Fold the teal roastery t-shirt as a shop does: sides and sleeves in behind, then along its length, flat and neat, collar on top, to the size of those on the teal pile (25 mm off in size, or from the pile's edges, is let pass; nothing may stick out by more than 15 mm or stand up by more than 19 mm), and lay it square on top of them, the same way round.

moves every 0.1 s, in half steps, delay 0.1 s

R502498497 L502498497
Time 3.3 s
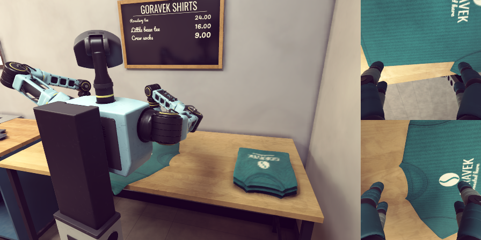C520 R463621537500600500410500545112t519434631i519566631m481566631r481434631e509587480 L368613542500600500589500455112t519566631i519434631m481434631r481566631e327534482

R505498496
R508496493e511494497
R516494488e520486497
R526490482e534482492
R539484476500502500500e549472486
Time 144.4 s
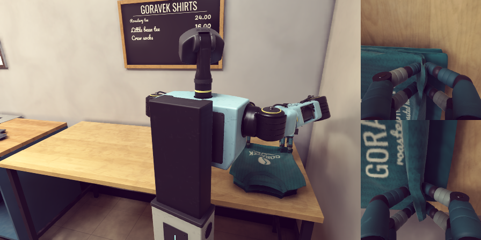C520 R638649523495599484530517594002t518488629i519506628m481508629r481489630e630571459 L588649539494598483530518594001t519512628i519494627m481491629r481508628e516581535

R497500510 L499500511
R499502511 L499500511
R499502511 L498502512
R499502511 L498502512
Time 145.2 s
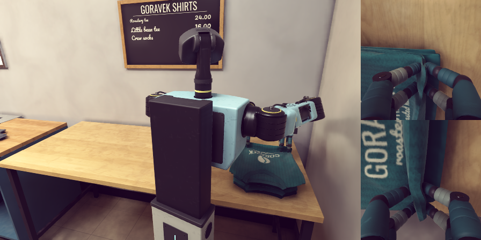C520 R639650526495598483530517594002t518488629i519506628m481508629r481489630e627573463 L589650542494598483530518594001t519512628i519494627m481491629r481508628e519581532

R501508507 L500508509
R499508506 L499508506
R499508506 L499506506
hold
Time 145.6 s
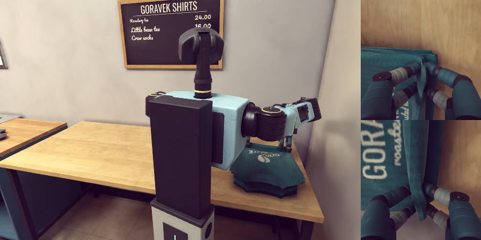C520 R639651528495598483530517594002t518488629i519506628m481508629r481489630e626575465 L589651544494598483530518594001t519512629i519494627m481491629r481508628e520582531

R500506504
L498504503
hold
hold
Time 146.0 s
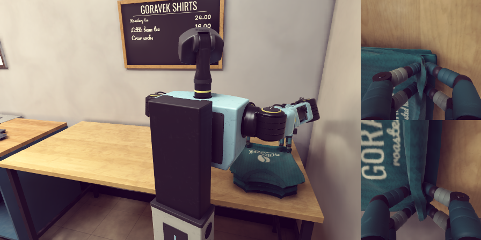C520 R639651528495598483530518594003t518488629i519506628m481508629r481489630e625575466 L589651544494598483530518594001t519512629i519494627m481491629r481508628e521582530

hold
R500502504503500499500t501521489i500472481m500471480r500533478 L499502506504500497500t500481490i500526482m500530480r500472481
R500498509505500498500t501505497i500491495m500490494r500514492 L500498509506500497500t500496498i500507496m500511494r500491495
R501498510507500499500t501486501i500517502m500515501r500488500 L499498511508500498500t500514502i500482503m500486502r500516502
R500498509508500498500t500480502i500526503m500524502r500478501 L500498509508500498500t500521503i500473504m500476503r500525503
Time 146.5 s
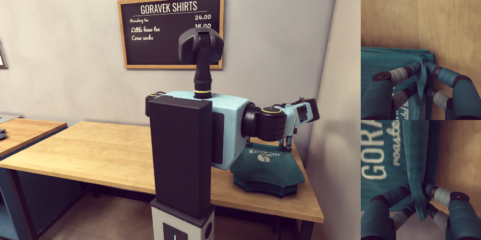C520 R640651529495599485530516594005t518486629i519507628m481510629r481488630e625575466 L590651545495599485530516594004t519513629i519493627m481490629r481509628e520582531

R500498509508500498500t500479502i500528502m500526502r500476501 L500498509508500498500t500521502i500471503m500474502r500526502
R499496506508500498500i500517501m500517501r500479501 L499496506506500497500t500511500i500481501m500478500r500516501
R500494504t500495500i500506500m500506500r500486499 L497496505506500497500t500503500i500489500m500485499r500506500
R500496504506500497500t500501500r500498500 L499496506506500497500t500499500i500497500m500493499
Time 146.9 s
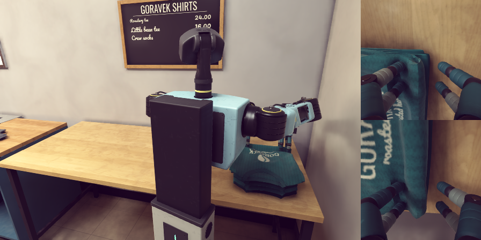C520 R640651531496599489530512595052t519465631i519534631m481534631r481464631e626575465 L590651547496599489530512595052t519534631i519466631m481464631r481534631e519581532

R501496507506500497500t500504500i500494500m500494500r500507500 L499498506505500498500i500501500m500503500r500499500
R501498507506500497500t500510498i500485497m500485497r500519498 L501498507505500498500i500503500m500506501
R501496507507500499500t500516496i500476494m500476494r500527494 L499498506507500499500m500506501
R499498506507500499500t500513497i500482495m500481495r500521495 L499496506508500498500
